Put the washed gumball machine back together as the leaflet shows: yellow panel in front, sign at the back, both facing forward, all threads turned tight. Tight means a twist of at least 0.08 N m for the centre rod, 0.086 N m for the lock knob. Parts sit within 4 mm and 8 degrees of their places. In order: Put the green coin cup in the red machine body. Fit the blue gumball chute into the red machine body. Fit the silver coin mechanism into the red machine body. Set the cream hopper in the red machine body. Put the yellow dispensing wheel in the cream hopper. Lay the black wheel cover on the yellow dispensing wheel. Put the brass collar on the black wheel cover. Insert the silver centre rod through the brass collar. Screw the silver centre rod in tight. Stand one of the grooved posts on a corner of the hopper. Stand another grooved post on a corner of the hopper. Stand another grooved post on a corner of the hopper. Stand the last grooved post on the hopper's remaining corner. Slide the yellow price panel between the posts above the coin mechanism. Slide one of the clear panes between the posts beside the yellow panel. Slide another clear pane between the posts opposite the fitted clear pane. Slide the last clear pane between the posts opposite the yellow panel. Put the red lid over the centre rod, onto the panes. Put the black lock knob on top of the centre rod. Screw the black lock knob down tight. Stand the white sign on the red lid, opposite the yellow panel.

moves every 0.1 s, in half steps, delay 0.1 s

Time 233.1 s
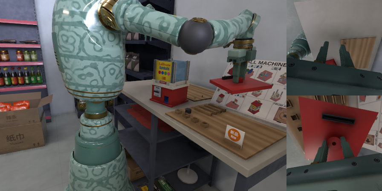C517 R602535420511599508586486549033e541495371 L513495599500600500598500519030e444459598

R434456583509534509500
R434456583507534511500
R434454583505534511500
R436454583505536511500
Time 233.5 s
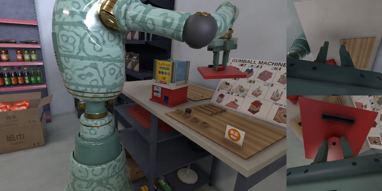C517 R589525437508599510596489525033e545491374 L513495599500600500598500519030e444459598

R436454583503536510500
R434454583501534510500
R434454583497534510500
R434454581495536509500e534456574
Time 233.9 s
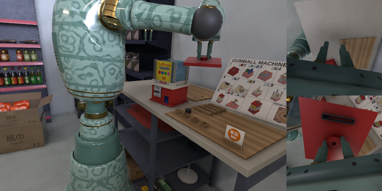C517 R575516455504599510600496499033e552485384 L513495599500600500598500519030e444459598

R437454579493536509500
R439460576491532507500
R446470568492528503500
R458486553494524501500
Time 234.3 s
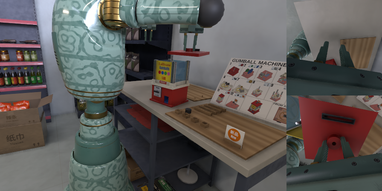C517 R562507471500600503596501473033e558474400 L513495599500600500598500519030e444459598

R472504535498518502500
R484510518500510500500
R493506505
hold
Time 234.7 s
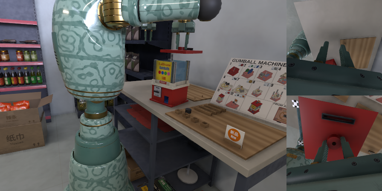C517 R555507479500600500592500460033e559469409 L513495599500600500598500519030e444459598

hold
R486498513
R472498529
R461500540500502500500
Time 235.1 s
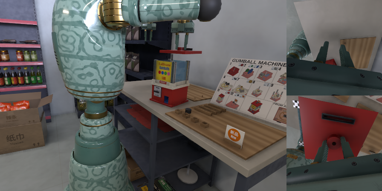C517 R554507481500600500592500460033e560469410 L513495599500600500598500519030e444459598

R457502543500502502500e500498548
R468510531e502512538
R484516514e502518518
R494514503500500500500e502512504
